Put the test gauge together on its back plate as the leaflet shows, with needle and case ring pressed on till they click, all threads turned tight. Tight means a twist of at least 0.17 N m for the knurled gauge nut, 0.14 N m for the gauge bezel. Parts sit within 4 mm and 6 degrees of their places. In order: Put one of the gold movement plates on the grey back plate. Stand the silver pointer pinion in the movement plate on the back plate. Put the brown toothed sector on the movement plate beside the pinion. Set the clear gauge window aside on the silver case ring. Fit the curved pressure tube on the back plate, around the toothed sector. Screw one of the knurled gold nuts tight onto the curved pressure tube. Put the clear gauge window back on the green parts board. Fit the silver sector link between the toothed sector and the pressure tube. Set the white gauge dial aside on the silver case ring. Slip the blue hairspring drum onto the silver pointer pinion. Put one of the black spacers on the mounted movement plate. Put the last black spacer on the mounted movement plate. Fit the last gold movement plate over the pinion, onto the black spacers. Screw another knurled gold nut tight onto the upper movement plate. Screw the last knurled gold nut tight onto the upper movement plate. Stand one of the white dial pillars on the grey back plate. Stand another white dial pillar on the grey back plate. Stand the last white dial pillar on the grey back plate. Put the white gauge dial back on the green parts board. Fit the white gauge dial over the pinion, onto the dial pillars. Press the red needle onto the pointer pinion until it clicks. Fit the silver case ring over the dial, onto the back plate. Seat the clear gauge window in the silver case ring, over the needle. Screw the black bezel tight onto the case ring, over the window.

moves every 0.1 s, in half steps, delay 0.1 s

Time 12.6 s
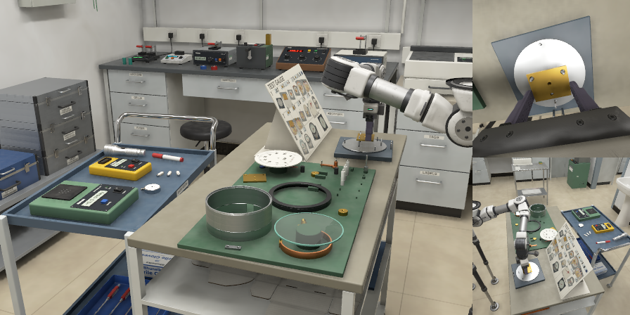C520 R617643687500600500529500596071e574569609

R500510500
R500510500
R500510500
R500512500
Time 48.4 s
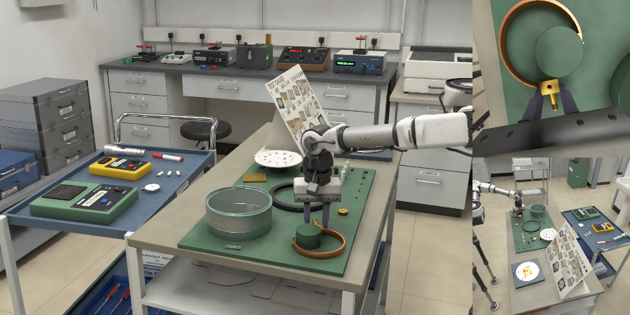C520 R549652533501600499400501504032e621571485

R500500500500500500500
R500498500
R500490500
R500476500
R500452500
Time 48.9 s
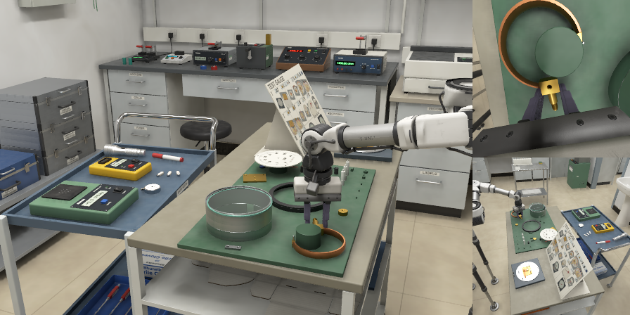C520 R549651533501600500400501504031e622571485

R500430500
R502414505500502500500e512470507
R505410513500504500500e509496499
R517424538500512500500e500502500
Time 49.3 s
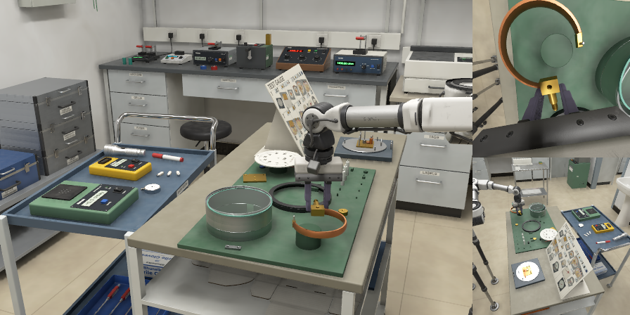C520 R549636534501600500400501505031e624565486

R529446565498522499500
R538472588498530499500
R543490599501532498500
R544500601501532498500
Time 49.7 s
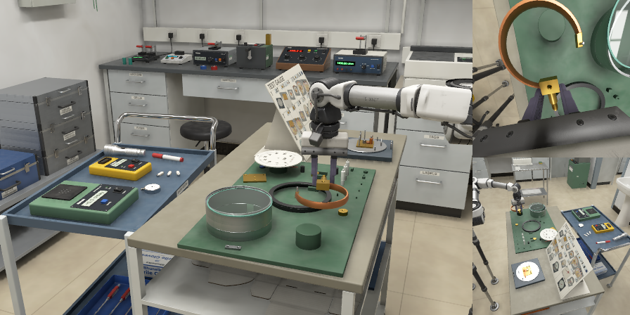C520 R555627548501600499402501521031e622563487

R544502601500534500500e445516516
R544502601500534500500e431534518
R544502601500534500500e426524529
R545502602500534500500
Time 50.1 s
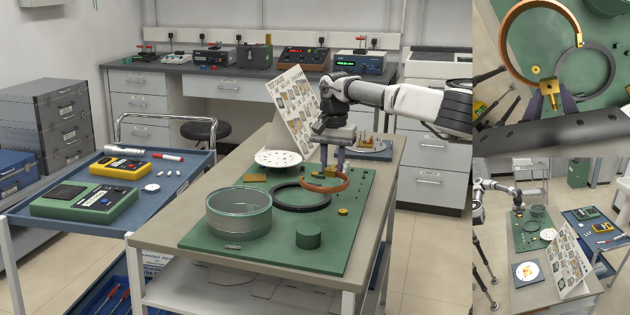C520 R563627566501600500409501541031e611566491

R548500601500534500500
R548500601500532500500
R547500598500532500500
R550500597500534500500e426490577
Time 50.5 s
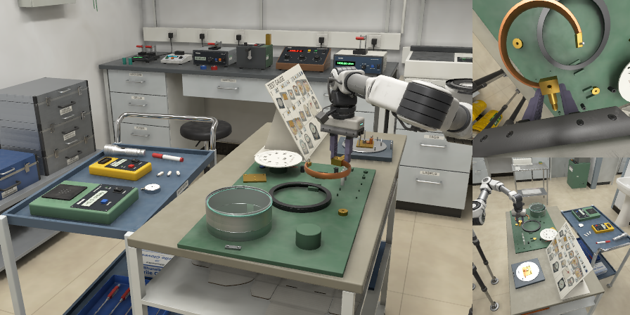C520 R574627590501600499423501564031e596564501

R551500598500534500500e426490586
R553500599500534500500e419512592
R554500597500534500500e421526599
R555502595503534499500e434520609
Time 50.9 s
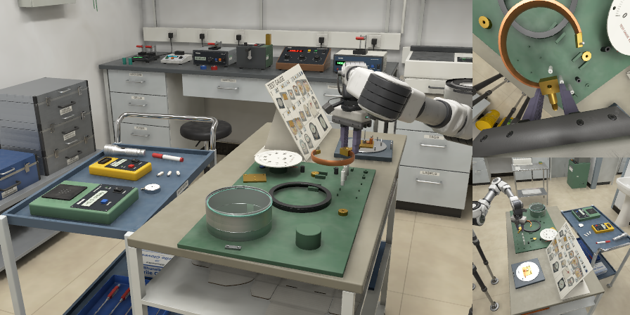C520 R584628608500600499438501579031e580563519

R557500596502534501500e447500614
R557500596500532500500
R559500595500532500500
R560500593500534500500
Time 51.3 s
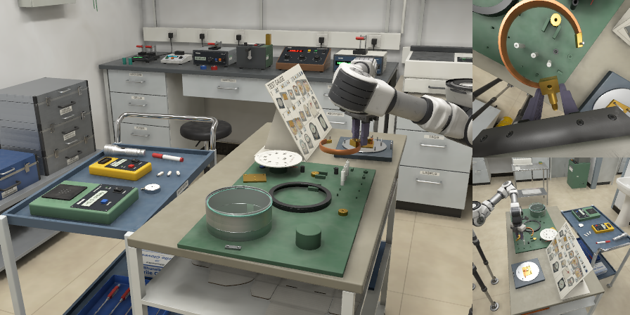C520 R597628631501600499462502592031e568565543

R560498593502534501500
R560500593502534501500e493502623
R561500591502534501500e502506623
R561500591500534500500e511506622
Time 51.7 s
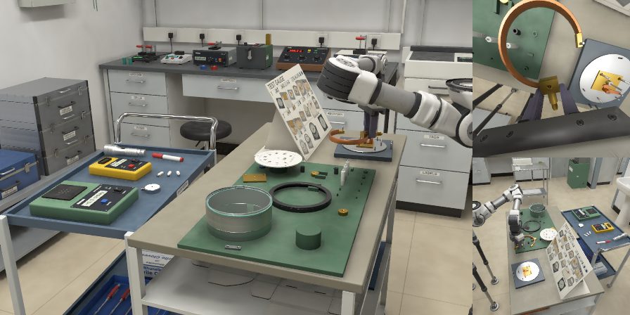C520 R608628648500600499483501598031e565564569

R560500593500534500500e519506617
R562500594500532500500e527506614
R561502591502532501500e535510611
R557518585502532501500
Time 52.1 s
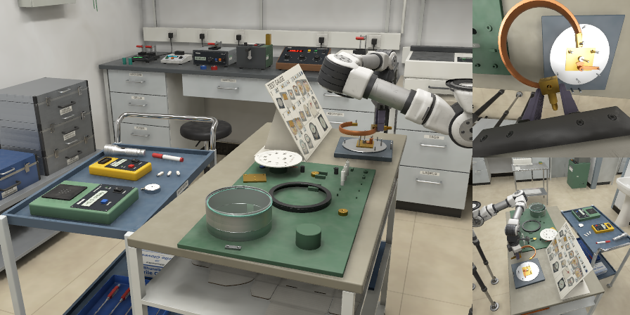C520 R622629669501600498510502599031e569565594

R550536576502528501500
R533552551502518501500
R514554523502508501500
R502536505
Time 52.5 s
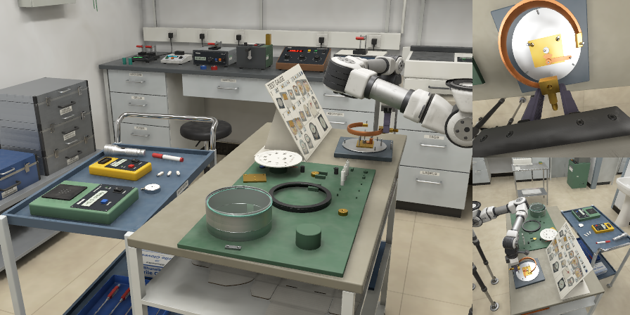C520 R631637683500600499527501596031e575570612

hold
hold
R498498499
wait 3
R500500500
R500506500501500503500
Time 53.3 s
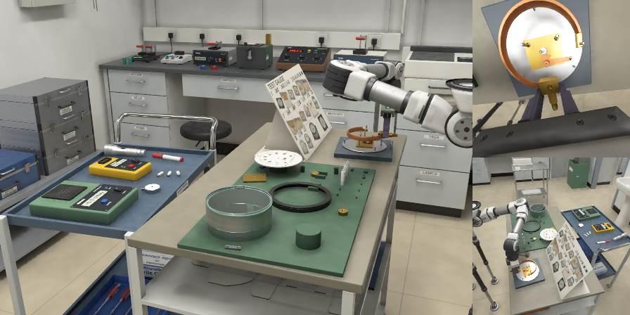C520 R631640683500600499527501596031e575572613

R500510500
R500510500
R500510500
R500510500
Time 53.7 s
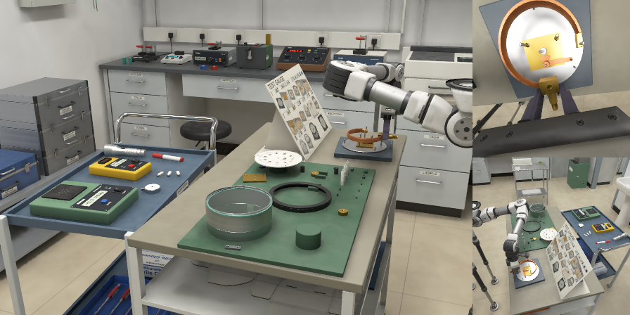C520 R631642683499600500527501596031e575573613

R500512500
R500512500
R498510499
R498510499
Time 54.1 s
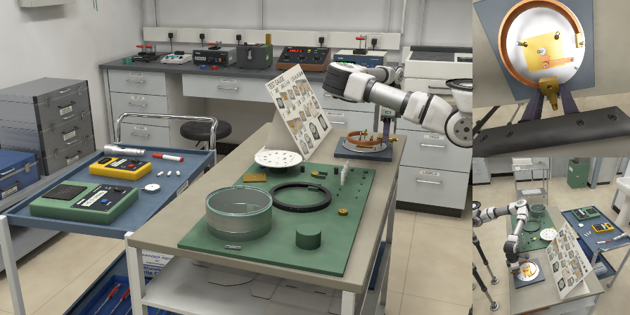C520 R631645683499600500527500596031e575574614

R500510500
R499512502
R499510502
R500510500
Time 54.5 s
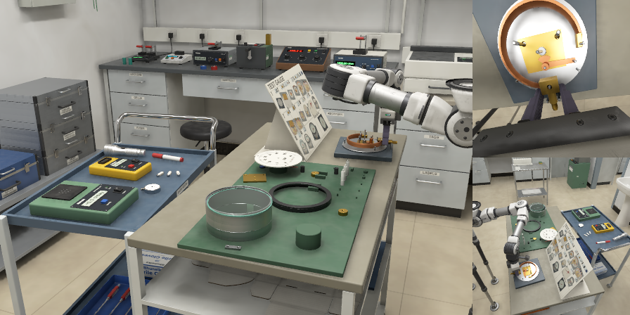C520 R631647683499600500527501596031e575575614

R498508499
hold
hold
R499502502500500500510
R499502502500500500507
